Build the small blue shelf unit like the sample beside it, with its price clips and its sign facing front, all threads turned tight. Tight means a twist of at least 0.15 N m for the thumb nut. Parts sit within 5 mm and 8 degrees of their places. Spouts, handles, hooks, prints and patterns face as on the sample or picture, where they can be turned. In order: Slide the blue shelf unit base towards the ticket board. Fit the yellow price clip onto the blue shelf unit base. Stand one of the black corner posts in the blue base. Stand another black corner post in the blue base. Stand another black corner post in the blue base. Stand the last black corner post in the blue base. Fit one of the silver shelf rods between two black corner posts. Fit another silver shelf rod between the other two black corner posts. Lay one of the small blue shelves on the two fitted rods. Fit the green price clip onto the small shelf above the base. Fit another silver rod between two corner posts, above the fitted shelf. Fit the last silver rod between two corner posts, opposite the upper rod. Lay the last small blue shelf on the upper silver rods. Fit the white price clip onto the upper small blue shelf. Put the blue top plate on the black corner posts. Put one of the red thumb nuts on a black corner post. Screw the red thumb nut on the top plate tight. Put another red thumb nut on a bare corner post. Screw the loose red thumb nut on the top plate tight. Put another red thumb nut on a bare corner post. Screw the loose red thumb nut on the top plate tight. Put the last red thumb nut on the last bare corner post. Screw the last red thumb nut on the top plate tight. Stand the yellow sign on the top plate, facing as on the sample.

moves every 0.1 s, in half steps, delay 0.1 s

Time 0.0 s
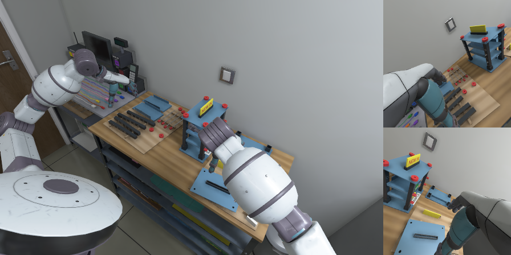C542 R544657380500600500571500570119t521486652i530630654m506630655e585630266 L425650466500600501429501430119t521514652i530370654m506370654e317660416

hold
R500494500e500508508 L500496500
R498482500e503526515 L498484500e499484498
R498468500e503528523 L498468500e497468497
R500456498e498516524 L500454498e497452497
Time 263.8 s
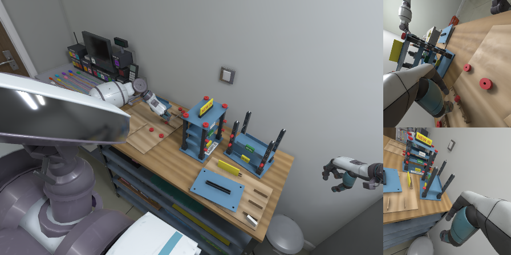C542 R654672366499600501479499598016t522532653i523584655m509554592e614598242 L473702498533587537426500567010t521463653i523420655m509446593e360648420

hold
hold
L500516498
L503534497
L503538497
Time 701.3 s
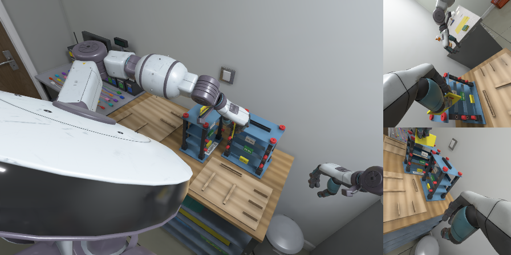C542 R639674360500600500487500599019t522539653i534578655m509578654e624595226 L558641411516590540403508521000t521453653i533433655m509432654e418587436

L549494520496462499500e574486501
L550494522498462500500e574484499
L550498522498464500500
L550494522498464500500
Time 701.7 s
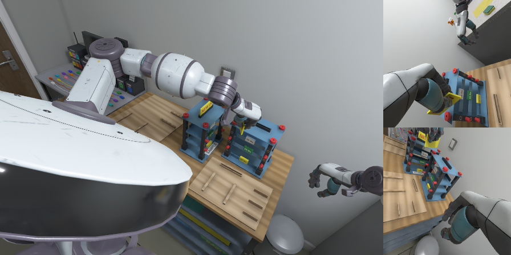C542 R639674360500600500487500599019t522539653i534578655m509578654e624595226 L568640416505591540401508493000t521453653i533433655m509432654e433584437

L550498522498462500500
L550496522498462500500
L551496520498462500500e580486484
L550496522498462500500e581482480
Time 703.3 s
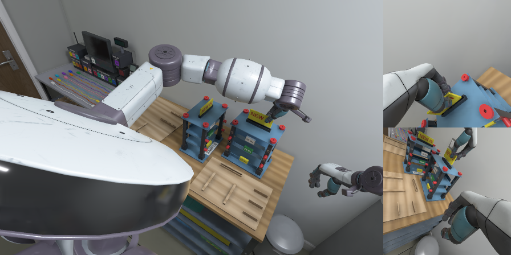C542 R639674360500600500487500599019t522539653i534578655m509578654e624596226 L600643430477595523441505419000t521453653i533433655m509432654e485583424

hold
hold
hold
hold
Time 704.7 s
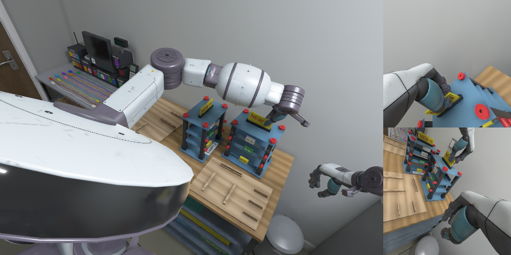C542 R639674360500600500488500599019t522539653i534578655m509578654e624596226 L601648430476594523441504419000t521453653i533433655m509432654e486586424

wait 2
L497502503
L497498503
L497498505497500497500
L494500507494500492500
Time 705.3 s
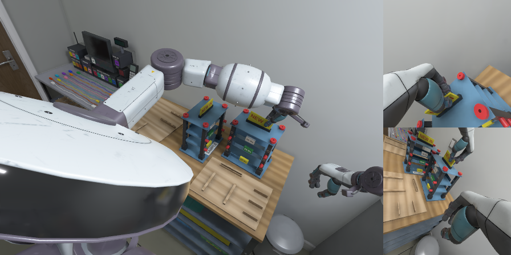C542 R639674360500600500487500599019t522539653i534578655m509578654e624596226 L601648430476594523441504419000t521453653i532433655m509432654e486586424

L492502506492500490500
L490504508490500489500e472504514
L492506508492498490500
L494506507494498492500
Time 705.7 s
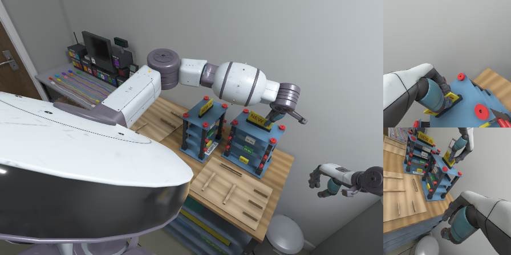C542 R639674360500600500487500599019t522539653i534578655m509578654e624596226 L601648431482597518441504419000t521453653i532434655m509432654e482587426

L498506501495500495500
hold
hold
L500506500
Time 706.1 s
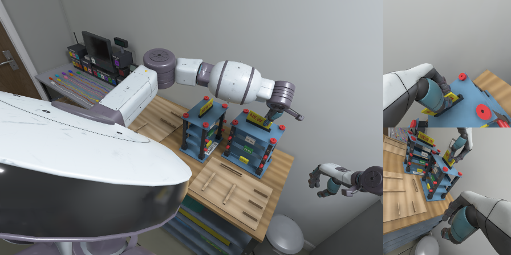C542 R639674360500600500487500599019t522539653i534578655m509578654e624595226 L600648431486598515442504419000t521453653i532434655m509432654e480588427

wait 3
L502504499
L505502497
L508500494
L510500492500500500500
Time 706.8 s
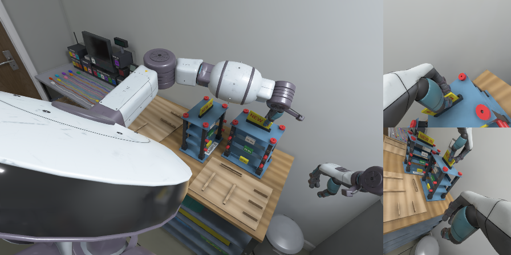C542 R639674360500600500487500599019t522539653i534578655m509578654e624596226 L600648431486598515442504419000t521453653i532434655m509432654e480588427

hold
hold
hold
hold
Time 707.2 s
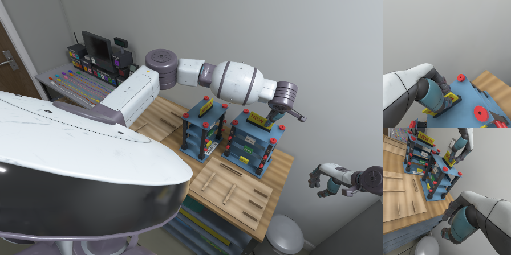C542 R639674360500600500487500599019t522539653i534578655m509578654e624595226 L602648430485598515442504419000t521453653i532434655m509432654e481588427

hold
hold
hold
L500502500497500495500
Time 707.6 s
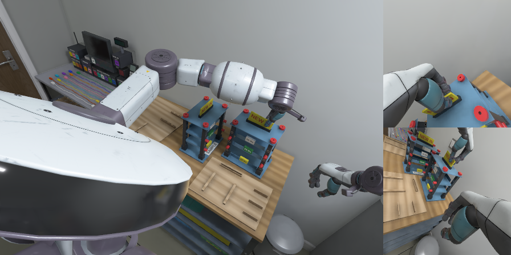C542 R639674360500600500487500599019t522539653i534578655m509578654e624595226 L602648430485598515442504419000t521453653i532434655m509432654e481588427

L498502501494500492500
L495504503492500490500
L495504503493500488500
L498504501494500490500
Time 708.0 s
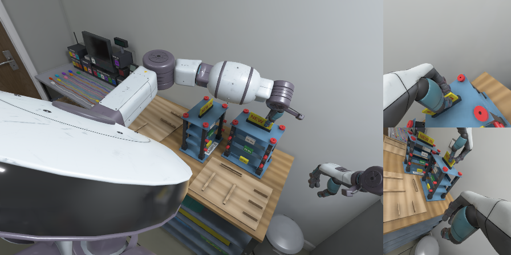C542 R639674360500600500487500599019t522539653i534578655m509578654e624595226 L601649431490599512442504419000t521453653i532434655m509432654e478590428

hold
L500502500498500500500
hold
hold
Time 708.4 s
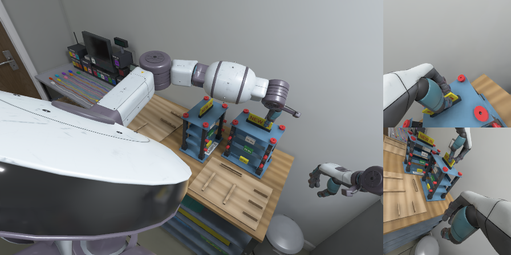C542 R639674360500600500487500599019t522539653i534578655m509578654e624595226 L601649431494599509442504419000t521453653i532434655m509432654e475591430

hold
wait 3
Lt501489497i499507497m499504498
Lt501500500i500501500m500501500
Lt500501500i500499500m500499500
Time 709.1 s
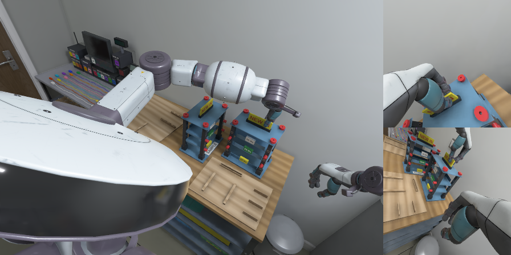C542 R639674360500600500487500599019t522539653i534578655m509578654e624595226 L601649431494599509442504419000t521454653i532434655m509432654e475591430

hold
Lt500500499i500499500m500499500
Li500499500m500498500
Lt500504500i500494500m500495500
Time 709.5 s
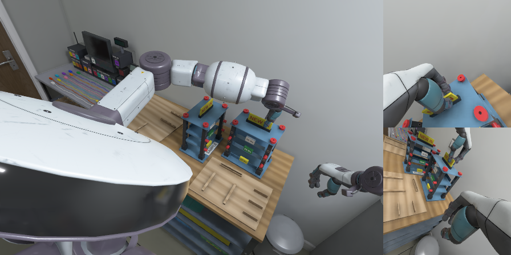C542 R639674360500600500487500599019t522539653i534578655m509578654e624596226 L601649431494599509442504419004t521456654i533432655m509431654e475591430

Lt500508500i500488499m500491500
L500500500t501511500i500487500m500489500
Li501490500m500491500
hold
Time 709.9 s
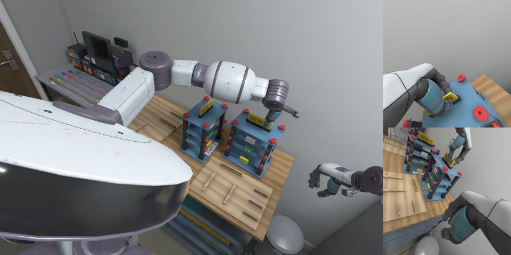C542 R639674360500600500487500599019t522539653i534578655m509578654e624595226 L601649431494599509442504419020t521463653i533422654m509422654e475591430

Lt500502500
hold
Lm500499500
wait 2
L500470498
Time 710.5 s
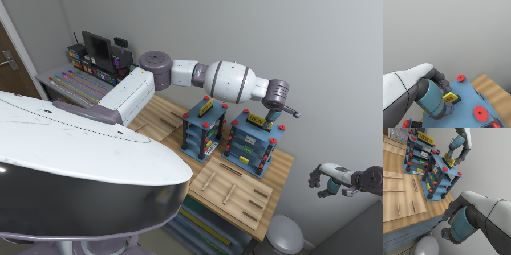C542 R639674360500600500487500599019t522539653i534578655m509578654e624595226 L601649431494599509442504419030t522468653i533417654m509417654e475591430

L497440495e495468497
L482424481e486456499
L463430464e472460504
L443448445e463470508
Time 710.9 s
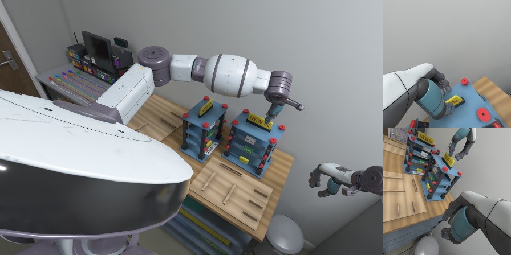C542 R639674360500600501487500599019t522539653i534578655m509578654e624595226 L600639429494599509442504419031t522468653i533417654m509416654e474585429

L433458437e459474509
L434470439e459478509
L446482450
L470488470
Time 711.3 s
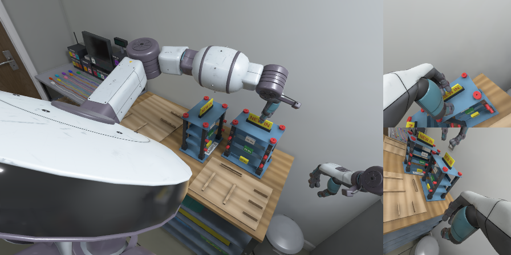C542 R639674360500600500487500599019t522539653i534578655m509578654e624595226 L586630417495599509442505419031t522468653i533417654m509416654e465580431

hold
hold
hold
hold
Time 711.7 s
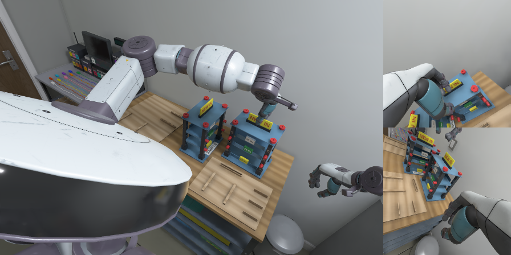C542 R639674360500600500487500599019t522539653i534578655m509578654e624595226 L583628413494599509442504419031t522468653i533417654m509416654e464579431

hold
hold
hold
hold
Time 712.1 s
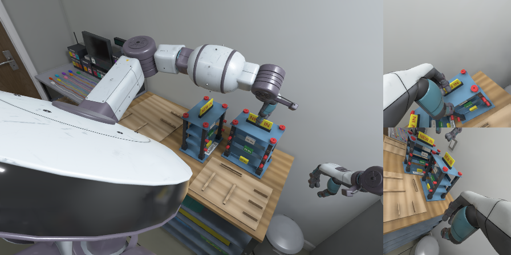C542 R639674360500600500487500599019t522539653i534578655m509578654e624595226 L583628413494599509442504419031t522468653i533417654m509416654e464579431

hold
hold
hold
hold
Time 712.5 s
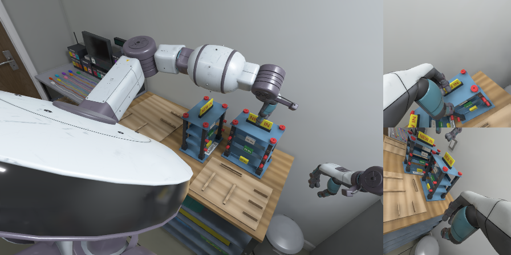C542 R639674360500600500487500599019t522539653i534578655m509578654e624595226 L583628413494599509442504419031t522468653i533417654m509416654e464579431

hold
hold
hold
hold
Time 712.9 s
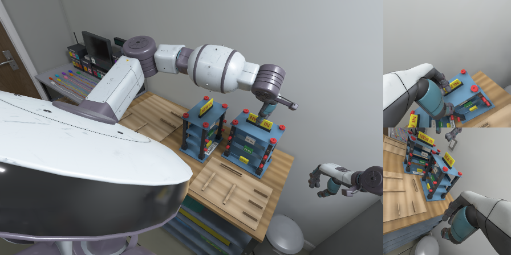C542 R639674360500600500487500599019t522539653i534578655m509578654e624595226 L583628413494599509442504419031t522468653i533417654m509416654e464579431

done
